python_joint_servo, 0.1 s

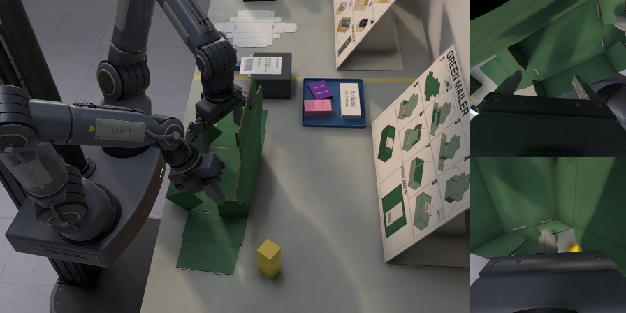R joints -29 10 0 127 -50 38 -29, 395 -108 69, 44 2 -90, 90 3 44, 0. L joints -26 19 9 105 -19 69 14, 364 59 105, -3 -2 -100, -49 -87 3, 106. Torso joints 395. Base. Camera 656 -811 1039, -19 64 -74, 97 22 -6
right.servo_j([-0.510, 0.175, 0.006, 2.217, -0.865, 0.672, -0.499])
right.gripper.move(0.000)
left.servo_j([-0.452, 0.337, 0.150, 1.839, -0.330, 1.206, 0.242])
left.gripper.move(0.106)
torso.move(0.395)
base.move(0.000, 0.000, 0.000)

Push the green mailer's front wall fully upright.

right.servo_j([-0.508, 0.181, 0.005, 2.215, -0.865, 0.668, -0.501])
left.servo_j([-0.358, 0.286, 0.209, 1.870, -0.324, 1.241, -0.200])
